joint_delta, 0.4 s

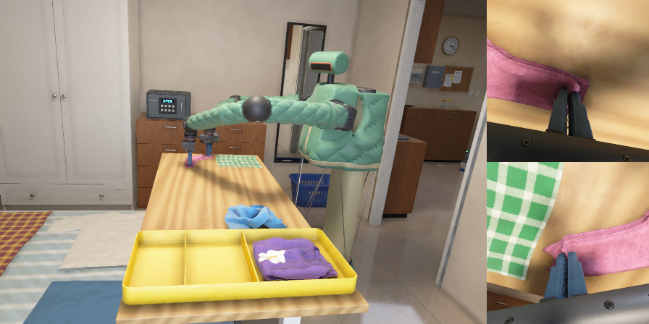R joints 85 40 -94 110 -97 84 -53, 724 -112 22, 0 0 -100, 84 54 0, 3. L joints 98 29 -111 91 96 -73 60, 838 72 24, 0 1 -100, 1 100 1, 4. Torso joints 623. Base. Camera 855 1827 546, -17 -95 -28, -99 16 7

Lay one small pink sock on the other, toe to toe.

R501505501506501501501530 L501504501502501498497522 B500500500
